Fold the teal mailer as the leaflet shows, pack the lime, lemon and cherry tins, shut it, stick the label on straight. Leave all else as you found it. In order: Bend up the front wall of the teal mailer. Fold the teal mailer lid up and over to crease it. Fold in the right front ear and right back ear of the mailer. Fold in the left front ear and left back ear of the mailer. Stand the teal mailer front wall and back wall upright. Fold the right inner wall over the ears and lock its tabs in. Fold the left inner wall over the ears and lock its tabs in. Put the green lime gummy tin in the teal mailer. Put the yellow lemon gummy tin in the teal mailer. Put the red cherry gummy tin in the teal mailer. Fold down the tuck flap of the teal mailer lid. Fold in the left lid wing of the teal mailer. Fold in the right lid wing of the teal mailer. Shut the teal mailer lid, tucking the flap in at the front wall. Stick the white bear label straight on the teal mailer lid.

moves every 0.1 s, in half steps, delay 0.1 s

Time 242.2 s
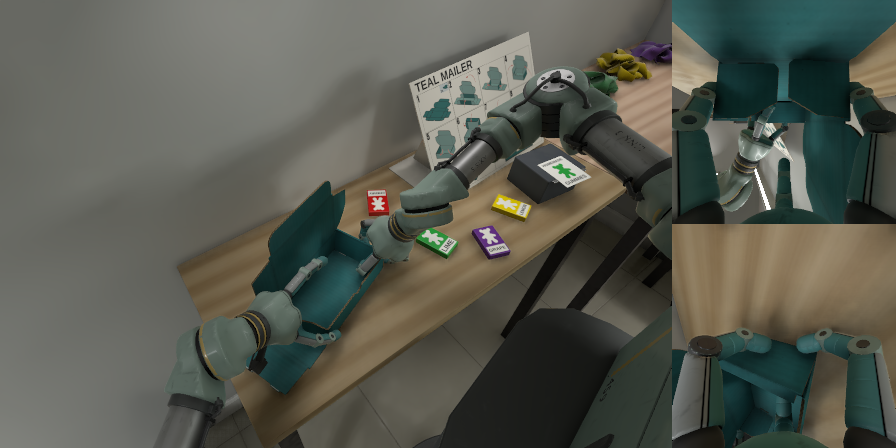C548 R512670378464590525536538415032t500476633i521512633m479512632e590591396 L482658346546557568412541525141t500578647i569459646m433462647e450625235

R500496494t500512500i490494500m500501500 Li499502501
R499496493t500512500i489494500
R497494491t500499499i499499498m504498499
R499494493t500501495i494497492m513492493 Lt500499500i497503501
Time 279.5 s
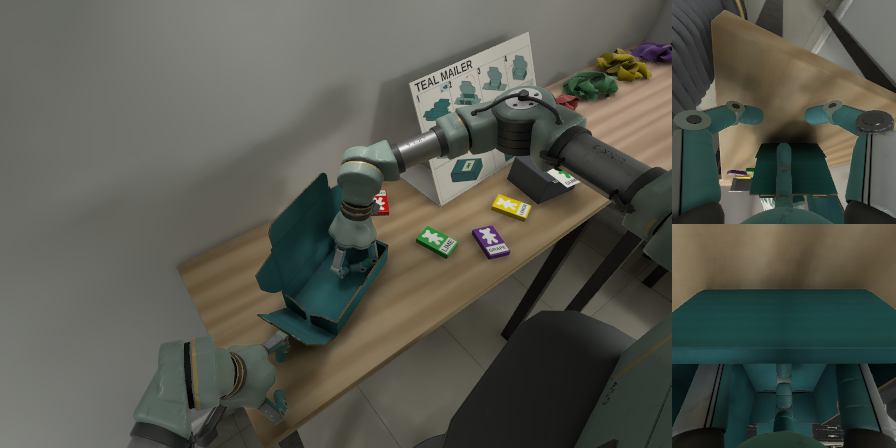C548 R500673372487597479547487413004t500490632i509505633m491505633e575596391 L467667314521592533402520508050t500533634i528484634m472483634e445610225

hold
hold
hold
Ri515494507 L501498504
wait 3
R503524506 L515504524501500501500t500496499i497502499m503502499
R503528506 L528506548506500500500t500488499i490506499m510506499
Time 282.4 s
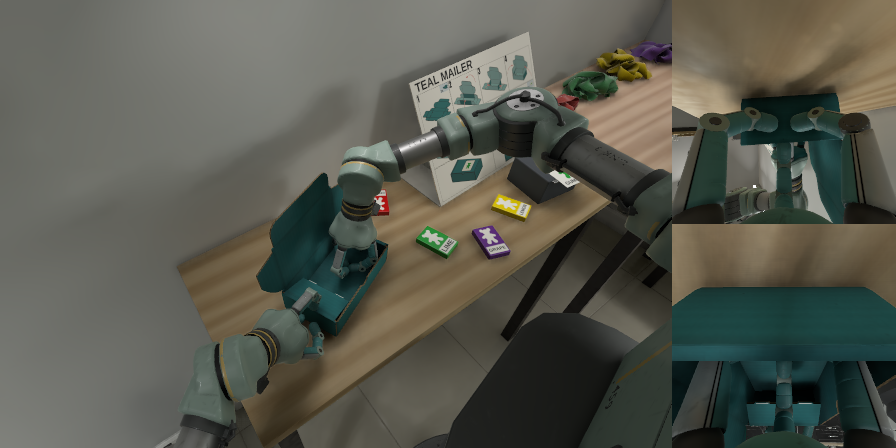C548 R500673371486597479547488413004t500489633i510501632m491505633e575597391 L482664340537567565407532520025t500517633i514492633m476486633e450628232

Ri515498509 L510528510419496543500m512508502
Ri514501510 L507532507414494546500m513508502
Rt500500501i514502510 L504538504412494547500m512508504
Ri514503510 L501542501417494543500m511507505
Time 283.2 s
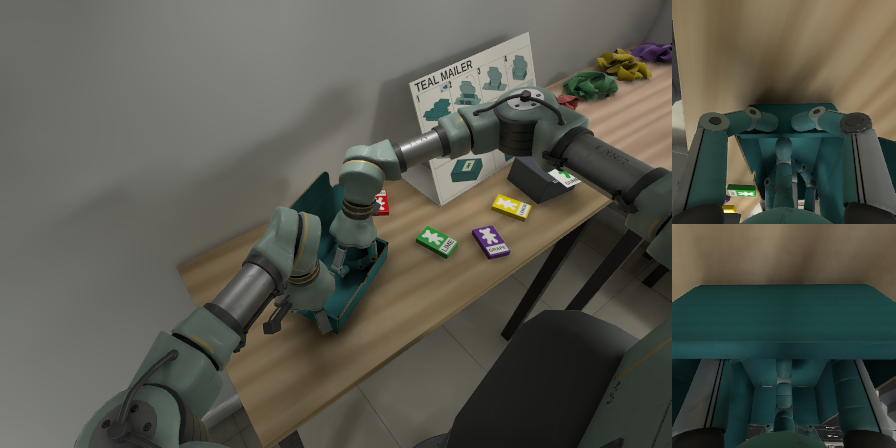C548 R500673372485597479548488413003t500490633i509499632m491505633e575597391 L484663342505599509400505505017t500518633i515492633m488493624e453600272

Ri516508510 Lt500493496i490505494m501501505
Rt500499501i516508510 L492540486
Ri516509510
Ri516510510 L495530489i495501497
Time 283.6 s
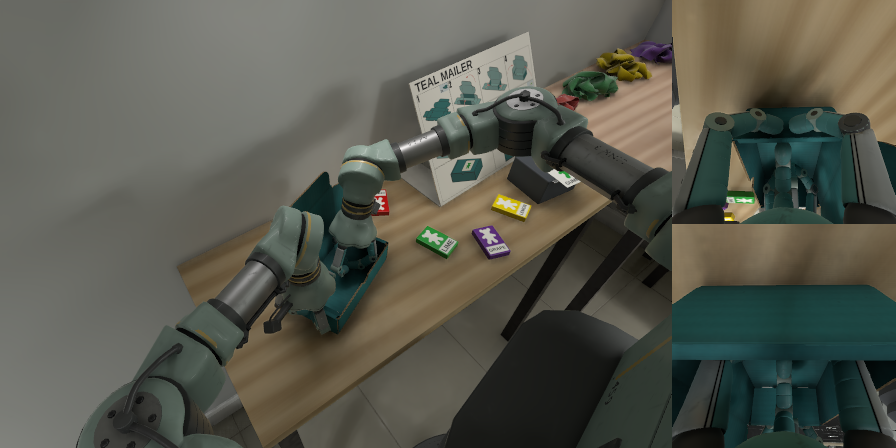C548 R500673372486597479548488413003t500491633i509501632m491505633e575597391 L484664342503600507400503505012t500515631i510496630m486491620e454600274

Rt500498501i516510510 L497518494496496501500
Ri515511511 L499510496
Ri515512511
Rt500497502i515512511 L499512496
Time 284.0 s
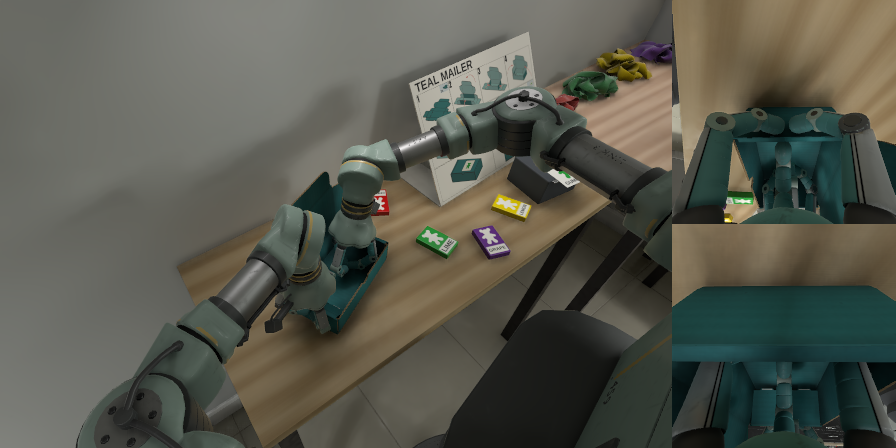C548 R500673373486597479548488413003t500491632i509502631m491505633e575597391 L484664342503600506400503504012t500515631i510497630m487491620e454600274

Ri515513511
Rt500497502i514514511 Lt500497497i497498498m501501508
Lt500497498i498498499m500501508
Rt500497502i514515512
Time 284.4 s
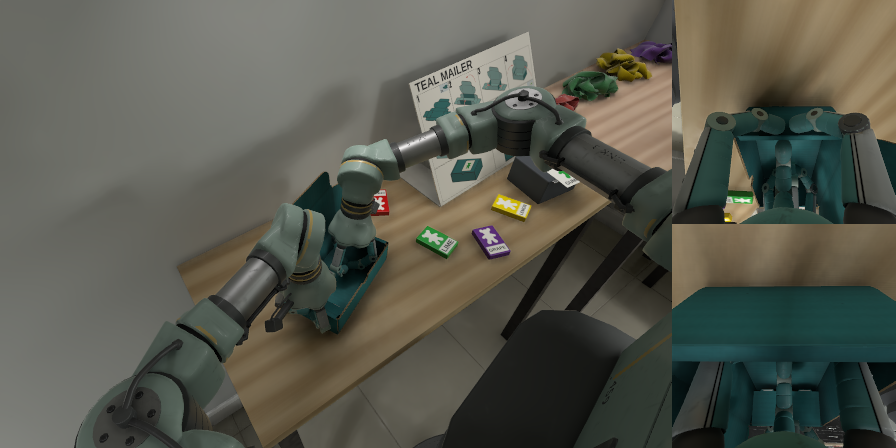C548 R499673373486597479548488413004t500491632i509503632m491505633e575596391 L484663342503600506400503503011t500515632i510498629m487492622e454599274

L497516497496500501500t500498498i499497500m500500507
Rt500496502i514515512 L500518500t500501499i503495501m498499508
Ri514516512 L500522500494500503500t500506501i508492503m496498509
L500528500t500507501i509492503m494497509
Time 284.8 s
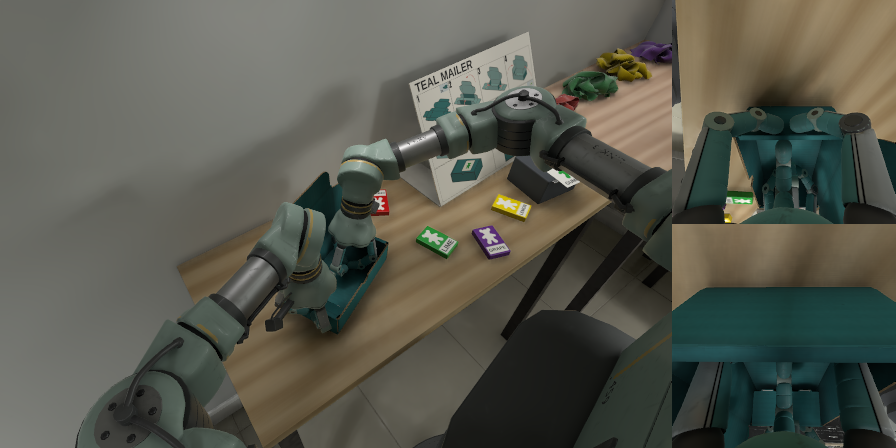C548 R499673373486597479548488413004t500490632i509503632m491505633e575596391 L484663342503600505400503503013t500517632i512496630m488492621e455599275

Ri514516512 L500532500t500506501i507493502m493496510
Ri514517512 L497536497t500504500i505495501m490495513
R506522492t500498502 L497534494t500502500i503496501m487493516
L497532494m484492519
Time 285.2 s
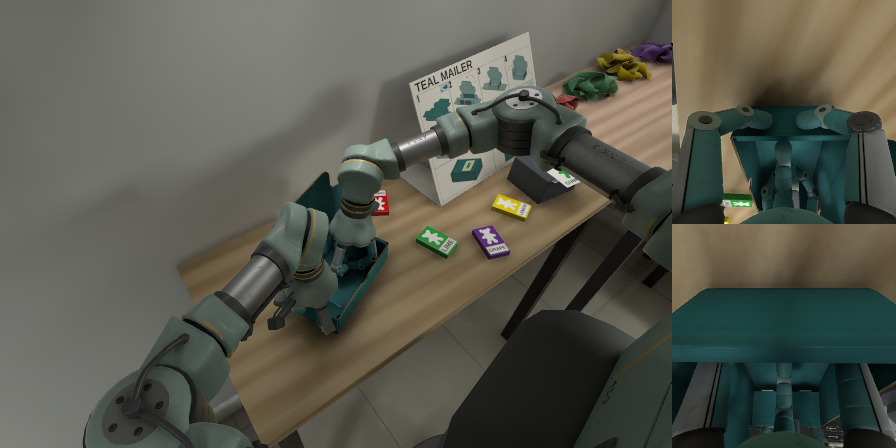C548 R500673373486597479548488413005t500489632i508506633m491505633e575596391 L484664343502600505400502503024t500524632i521488633m490493618e455599276

Lm482491521
Lt500500501m479490523
Rt500500501i515511510 Lt500498501m479490522
Lt500496499i496502498m488495516
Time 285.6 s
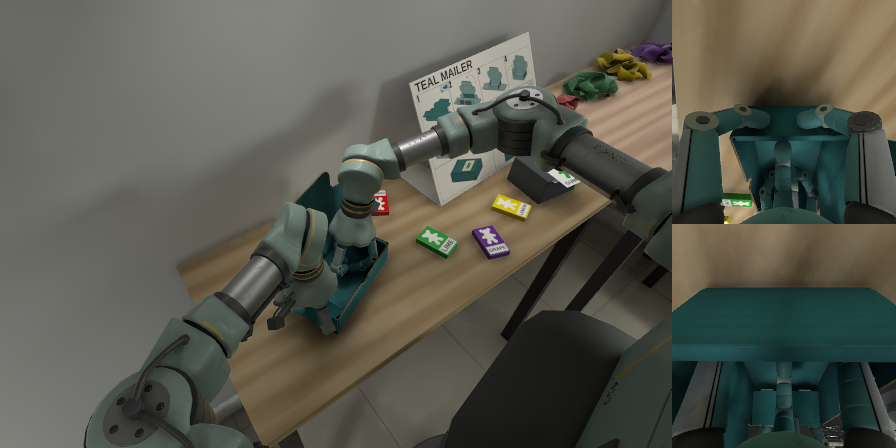C548 R500673373486597479548488413007t500488633i508510634m491505633e575596391 L484664343502600505400502503026t500524633i522487633m490493618e455600276

Ri514509510 Lt500494498i495504497m491496514
Rt500500501
Ri514508510 Li496502498m492496514
Rt500500501i514507510 L497524494500500497500m494497512
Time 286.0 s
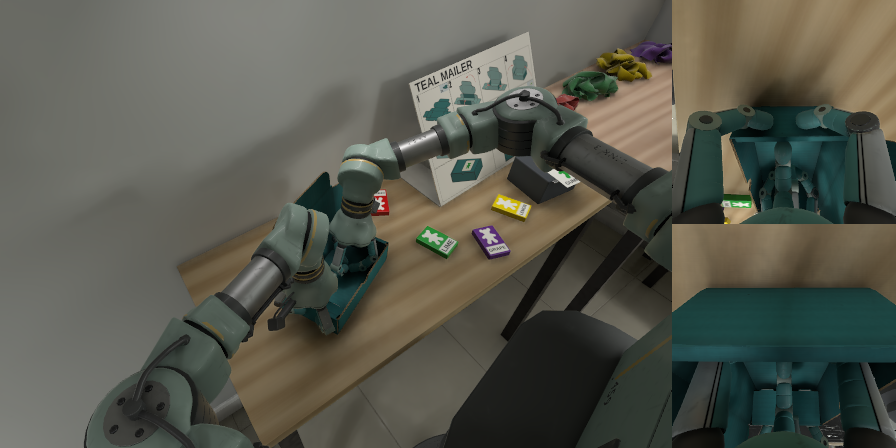C548 R500673373486597479548488413007t500489633i508510634m491505633e575596391 L484665343501600505400501503023t500523633i519490631m490493617e455600276

L499510496510500490500t500498499i499499500m493497512
Rt500501500i514506509 L500498497519500485500t500501499i502498501m492496512
Ri514505509 L500488497526500481500t500502500m491496513
Ri514504509 L500482497529500481500i503497502m490495514
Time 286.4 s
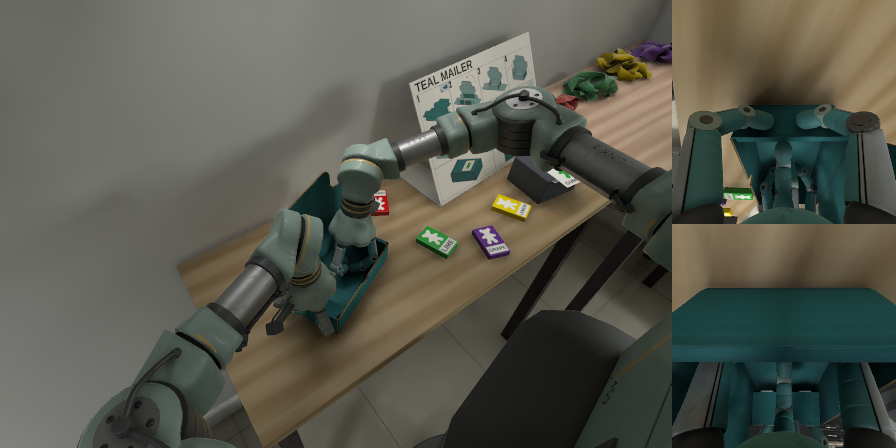C548 R500673373486597479548488413006t500490633i508510633m491505633e575596391 L484664343506599511400506503024t500524633i520489632m489493618e454601273

Ri514503509 L500482497529500481500t500501500m488494513
L499484499526500484500t500500499i501499500m489495510
Ri514502509 L499488499m492496508
Ri514501509 Li499500500
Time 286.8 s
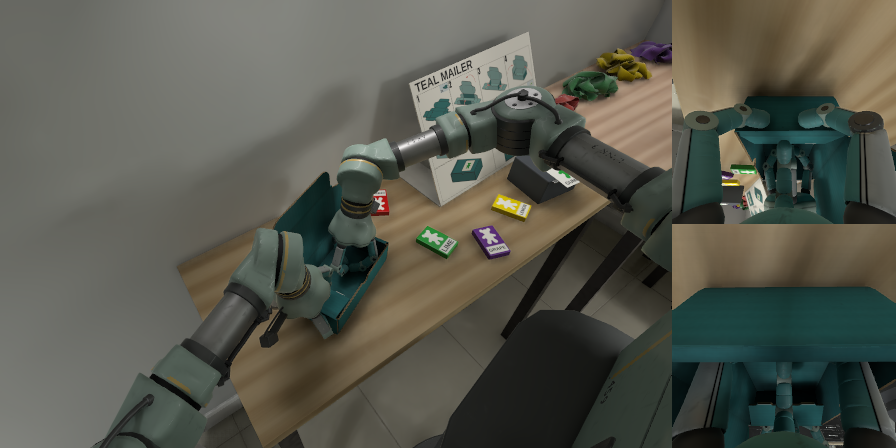C548 R500673373486597478548487413006t500490633i509509633m491505633e575596391 L485662343515595526401515505038t500526633i522487633m475486635e450606263

Ri514500509 Lt500498499i499500500m492495503
Ri514500509 Lt500495499i496502498m501500498
Ri514499509 Li495503497m505502496
Ri514498509 Lt500496499
